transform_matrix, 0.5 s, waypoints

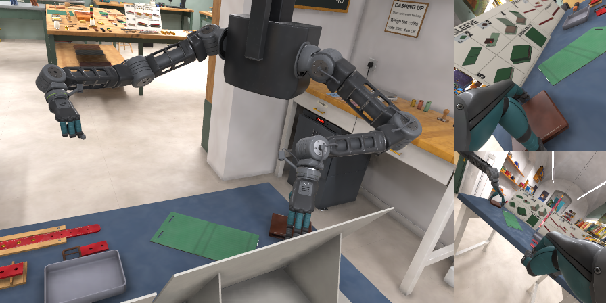R 674 -266 989, 7 27 -96, 31 91 28, 0, tips 35 65 102, 21 42 63, 6 41 64, -10 38 59. L 467 392 898, 0 0 -100, -93 -36 0, 96, tips 15 12 123, 21 -106 124, 4 -106 125, -13 -107 122. Base. Camera 1200 604 1471, -76 -47 -45, -56 82 11
right matrix: -0.950 0.307 0.066 0.674 0.313 0.911 0.268 -0.266 0.022 0.275 -0.961 0.989; gripper: 0.000; thumb: 0.035 0.065 0.102; index: 0.021 0.042 0.063; middle: 0.006 0.041 0.064; ring: -0.010 0.038 0.059
left matrix: 0.364 -0.931 -0.001 0.467 -0.931 -0.364 0.005 0.392 -0.005 -0.001 -1.000 0.898; gripper: 0.096; thumb: 0.015 0.012 0.123; index: 0.021 -0.106 0.124; middle: 0.004 -0.106 0.125; ring: -0.013 -0.107 0.122
base: 0.000 0.000 0.000

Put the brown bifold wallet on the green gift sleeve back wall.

right thumb: 0.035 0.065 0.103; ring: -0.010 0.038 0.058
left matrix: 0.364 -0.931 -0.001 0.467 -0.931 -0.364 0.004 0.393 -0.004 0.000 -1.000 0.894
